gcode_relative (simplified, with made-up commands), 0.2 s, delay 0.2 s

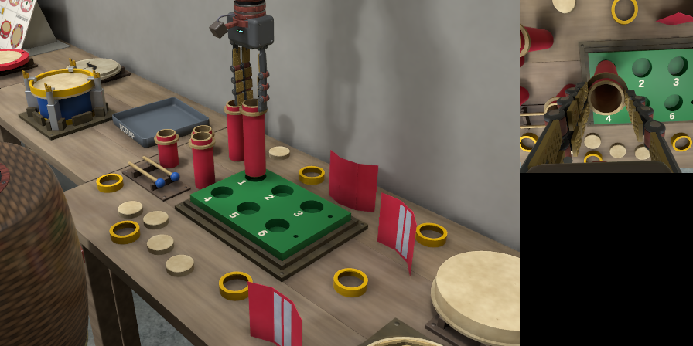R 651 122 234, 0 0 -100, 15 -99 0, 46. Base. Camera 12 -890 732, 47 73 -50, 83 -55 -2

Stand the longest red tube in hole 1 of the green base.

G91 G1 X0.1 Y-0.1 Z-0.9 A0.0 B0.0 C0.0 S41.2
